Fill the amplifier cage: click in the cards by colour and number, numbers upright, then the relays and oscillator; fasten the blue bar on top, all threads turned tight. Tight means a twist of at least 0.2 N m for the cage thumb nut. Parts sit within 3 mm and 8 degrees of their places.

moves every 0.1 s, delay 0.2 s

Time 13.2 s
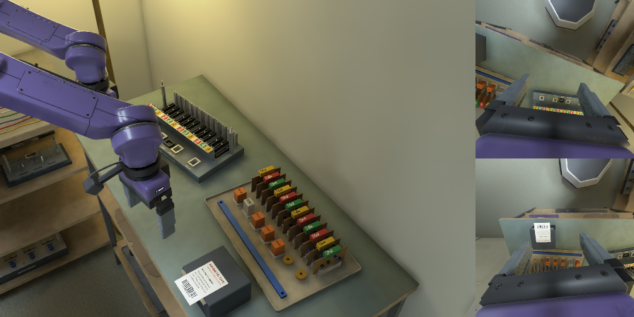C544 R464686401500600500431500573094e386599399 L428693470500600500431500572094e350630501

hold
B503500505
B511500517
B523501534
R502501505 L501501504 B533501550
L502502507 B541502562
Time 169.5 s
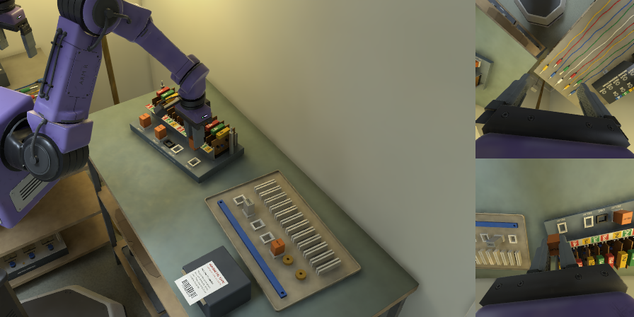C544 R473725503500600499433501574021e437607461 L347693559500600500408500540094e268635531

R470531536
R481531523501499500500
R490523511
hold
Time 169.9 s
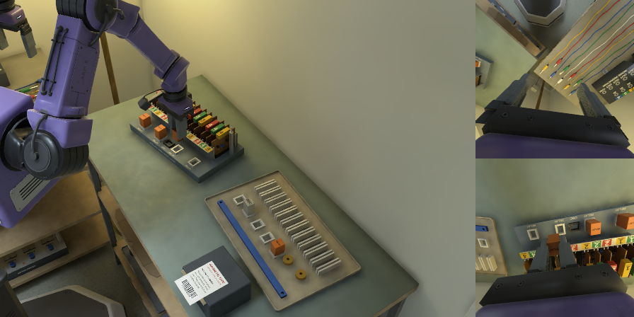C544 R462734515500600499430500571021e434613471 L347693560500600500408500540094e268635531

hold
hold
hold
hold
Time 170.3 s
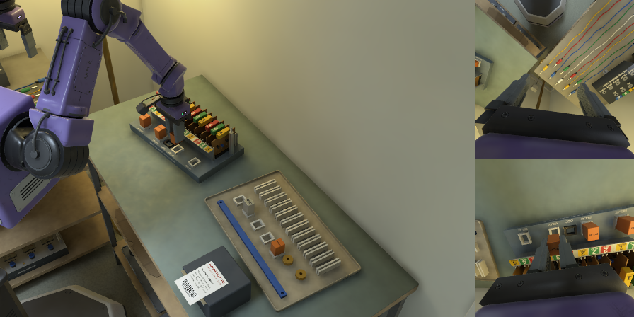C544 R461737516500600500430500571021e434615473 L347693559500600500408500540094e268635532

R500506500
R500511500
R499514500
R499514500
R500512500
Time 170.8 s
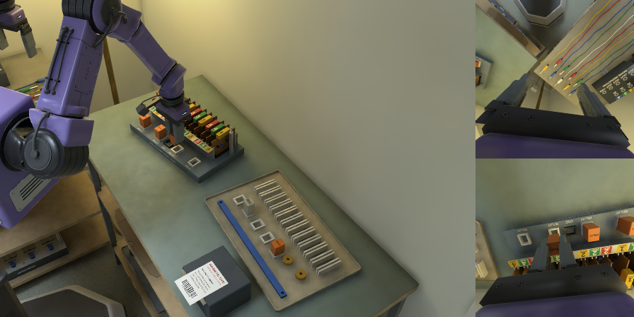C544 R461738516500600500430500571021e435615474 L347693559500600500408500540094e268635532

R500511500
R500512500
R500514500
R500516500
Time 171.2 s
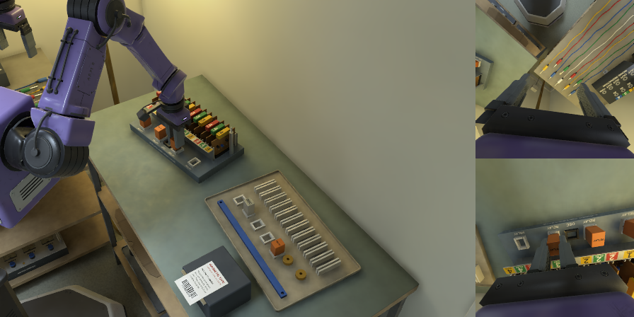C544 R461742516500600500430500571021e436618477 L347693559500600500408500540094e268635532

R500517500
R500515501
R500513500
R500506500
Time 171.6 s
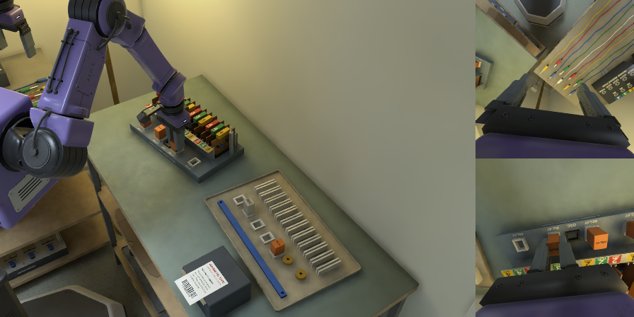C544 R461744516500600500430500571021e437619477 L347693559500600500408500540094e268635532

R500499500
R500498500
hold
hold
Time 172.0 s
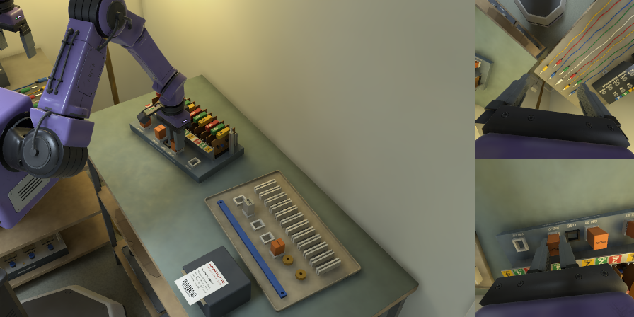C544 R461744516500600500430500571021e436619477 L347693559500600500408500540094e268635531

hold
hold
R500500500
hold
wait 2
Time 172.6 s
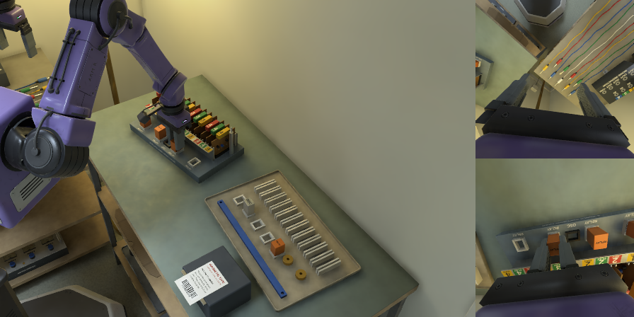C544 R461744516500600500430500571021e436619477 L347693559500600500408500540094e268635531

R500500500500500500510
R500500500500500500508
R500499500
R500490500
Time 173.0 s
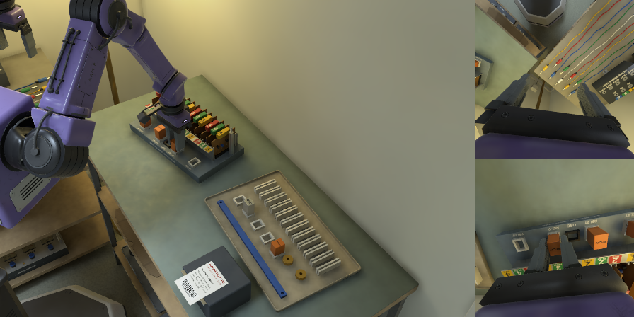C544 R461744516500600500430500571031e436619477 L347693559500600500408500540094e268635531

R500478500
R502461497
R506448492
R516445480500502500500
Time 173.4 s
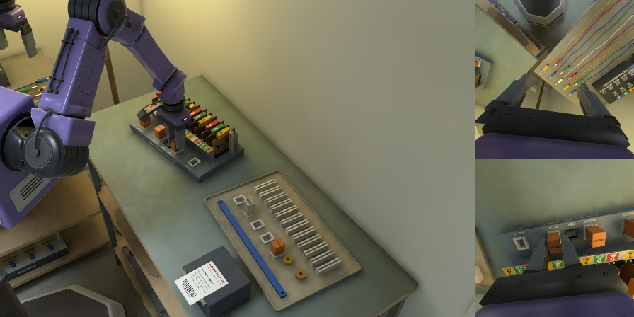C544 R461740516500600500430500571029e435615474 L347693560500600500408500540094e268635532

R526450467500503501500
R536464454500504501500
R542480446500505501503
R545495442499506500500
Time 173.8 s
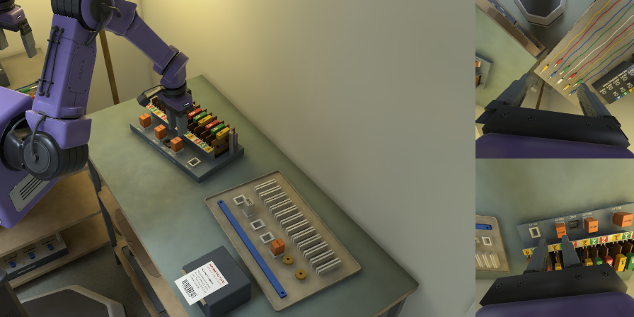C544 R466724510500600500431500573029e434606461 L347693559500600500408500540094e268635532

R546505441499506500500
R546511441499506500500
R546514441499507500503
R546516440499507500500
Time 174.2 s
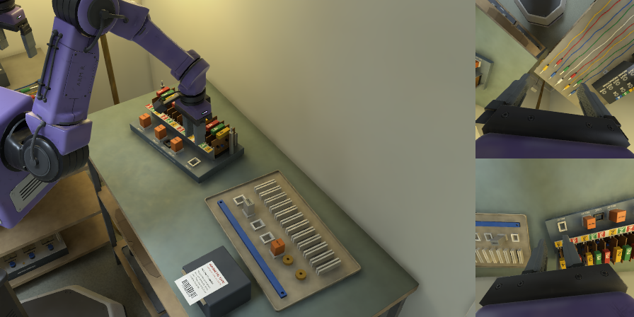C544 R480721492499600500436499577032e441604452 L347693559500600500408500540094e268635531

R547516440499507499500
R547516440500507499500
R547516440500507499503
R547516440499507499500
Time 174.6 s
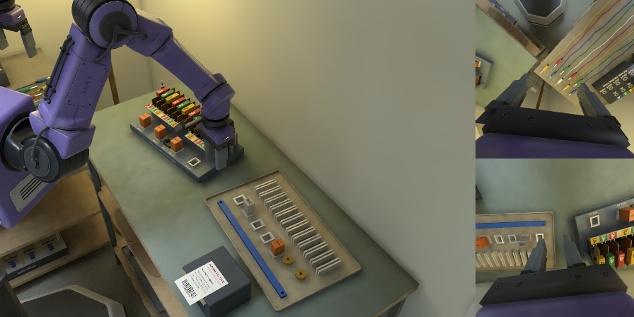C544 R495726474499600500442499581035e451607444 L347693559500600500408500540094e268635531

R547516439499506499500
R548516439499506499500
R547517440499505499500e529522479
R546517441499504499500e528524482
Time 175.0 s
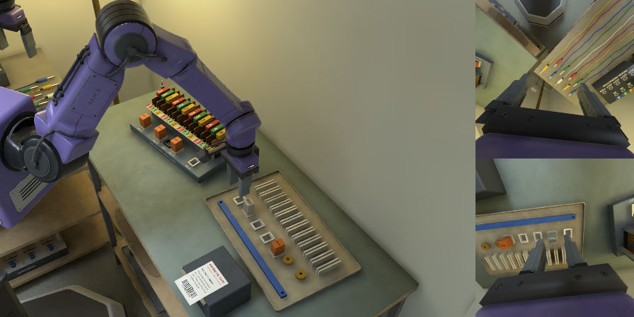C544 R510730456499600501448499585038e461611436 L347693559500600500408500540094e268635531

R544517443499503500500e526525488
R537516452e523524491
R528516463
R518512477
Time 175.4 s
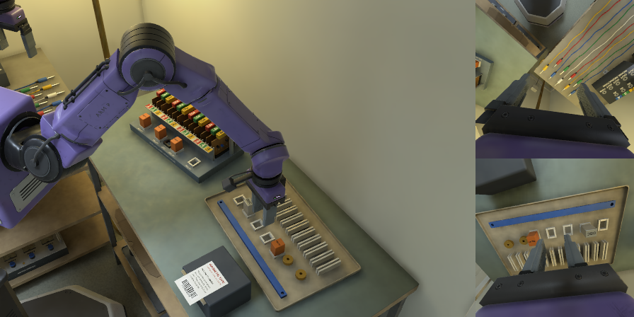C544 R524736438499600500451499587038e470619430 L347693559500600500408500540094e268635531

hold
hold
hold
R500500500500500499500
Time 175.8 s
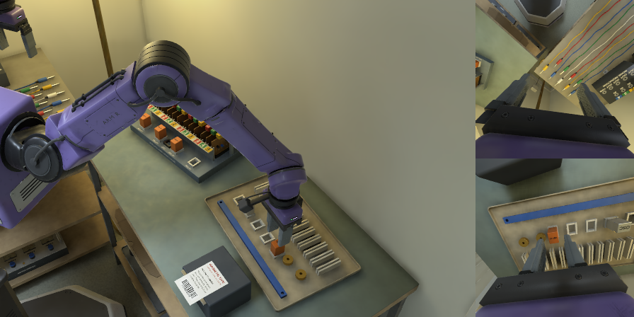C544 R530739430499600500452499588038e473623429 L348693559500600500408500540094e268635531

hold
hold
hold
R499508500 Le500496501
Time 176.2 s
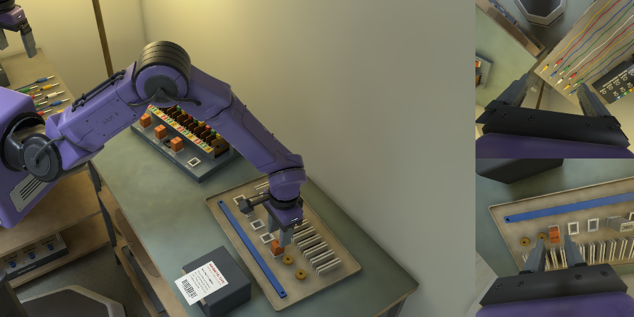C544 R530739430500600500452500588038e473623429 L347693559500600500408500540094e268635531

R499516500
R499521500500501500500
R500522500
R500520500
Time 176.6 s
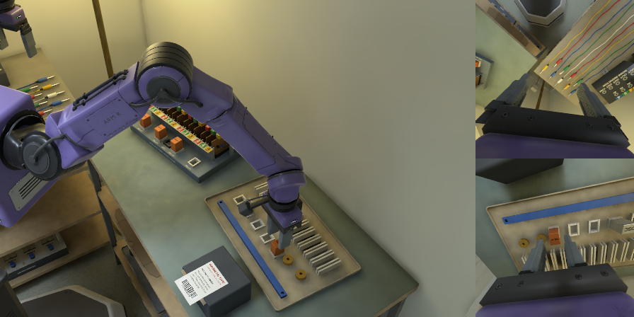C544 R530743430500600500452500588038e475625429 L347693559500600500408500540094e268634532

R500518500
R499513500
hold
hold
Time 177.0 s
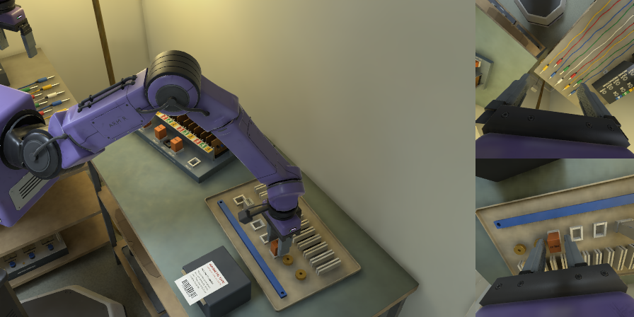C544 R530749430500600500453500588038e478628429 L347693559500600500408500540094e268634532

R500500500500500500471
hold
hold
R500500500
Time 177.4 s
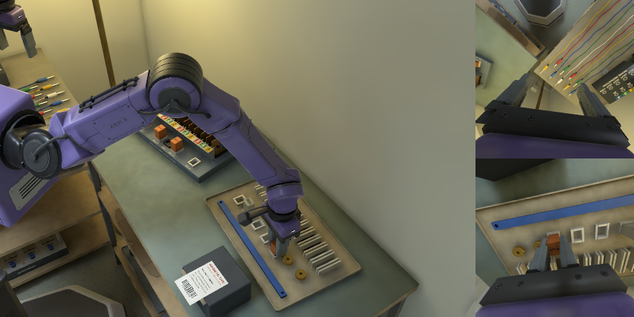C544 R530750430500600500453500588021e478629429 L347693559500600500408500540094e268634532

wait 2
R500490500
R499479501
R496464506
R490453512
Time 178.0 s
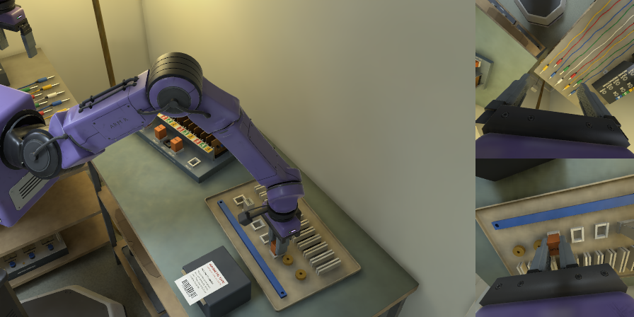C544 R530748430500600500453500588021e477627429 L348693559500600500408500540094e268634532

R481451525500498500500
R472455536500497500500
R465466547500495501500
R460476553500494501500
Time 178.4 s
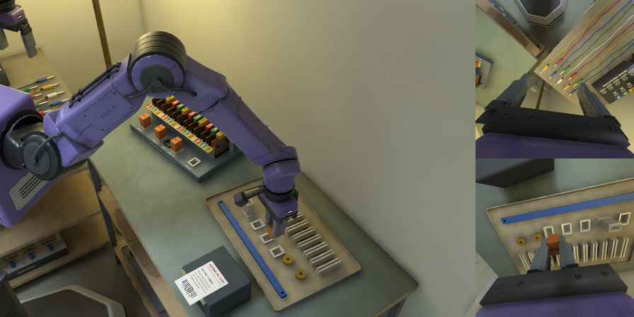C544 R525733436500600500451500587021e468616432 L347693559500600500408500540094e268634532

R458485556500494501500
R456491558500493500500
R456494558500492500500
R455495559500492500500
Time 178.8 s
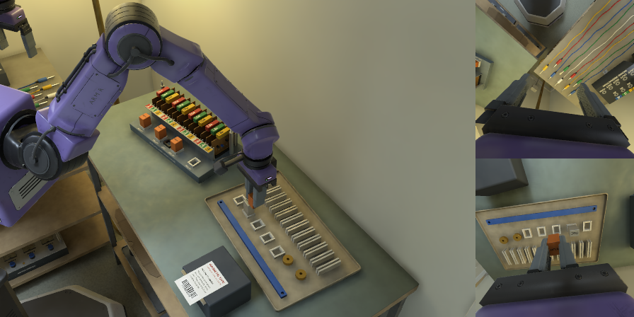C544 R513727453500600500446500584021e458609441 L347693559500600500408500540094e268634532

R455496559501492501500
R455496559501492501500
R455497559501492501500
R456498558500492501500
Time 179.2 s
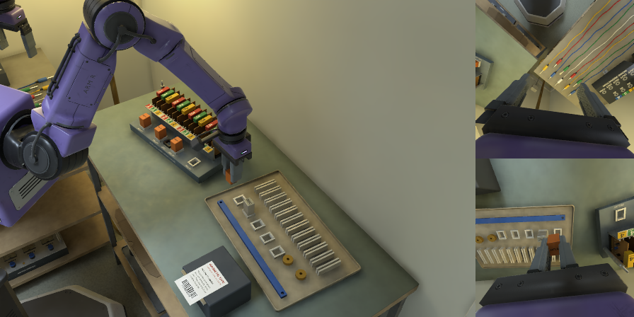C544 R498725472500600500439500579021e449606449 L347693559500600500408500540094e268634532

R456501559500493501500
R456506558500493500500
R460516553501494500500
R465526546
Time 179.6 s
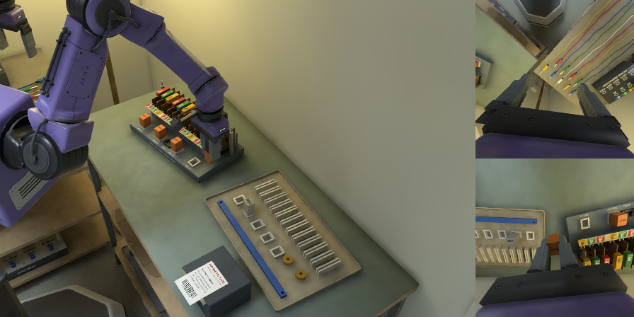C544 R484725490500600499433501574021e441606458 L347693559500600500408500540094e268634532

R475531533
R485531520501499501500
R494522510
hold
